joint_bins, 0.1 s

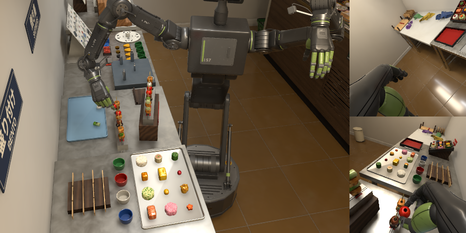R joints -28 136 -49 97 48 58 75, 319 -480 199, -11 40 -91, 96 27 0, 10, tips 15 29 125, 15 64 126, 7 43 69, -10 41 61, -21 40 55. L joints 132 51 -86 85 92 -98 35, 482 289 553, 0 0 -100, -100 0 0, 96, tips 15 12 123, 21 -106 124, 4 -106 125, -13 -107 122, -28 -104 102. Torso joints 465. Base. Camera 1566 -160 1161, -78 -2 -63, -5 100 3

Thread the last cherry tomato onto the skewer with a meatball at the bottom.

128 128 128 128 128 128 128 0 128 128 128 128 128 128 128 128 128 128 128 128 128 128 128 128 128 128 128 128 128 128 255 128 128 128 128 128 128 128 128 128 128 128 128 128 128 128 128 128 128 128
